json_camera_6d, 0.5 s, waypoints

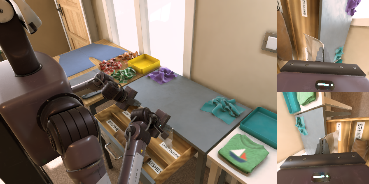R 135 162 900, 59 33 74, -54 84 6, 2. L -1 63 1050, 60 33 73, 53 -84 -5, 3. Base. Camera 1613, -10 -80 -59
{"right": {"position": [0.135, 0.162, 0.900], "rotation": [0.602, 0.428, -0.674, -0.537, 0.842, 0.055], "gripper": 0.002}, "left": {"position": [-0.001, 0.063, 1.050], "rotation": [-0.601, -0.421, 0.680, 0.533, -0.844, -0.051], "gripper": 0.003}, "base": [0.000, 0.000, 0.000]}

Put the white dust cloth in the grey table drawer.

{"right": {"position": [0.122, 0.231, 0.934], "rotation": [0.611, 0.418, -0.673, -0.675, 0.719, -0.167], "gripper": 0.004}, "left": {"position": [-0.018, 0.126, 1.078], "rotation": [-0.610, -0.418, 0.674, 0.675, -0.719, 0.165], "gripper": 0.004}, "base": [0.000, 0.000, 0.000]}
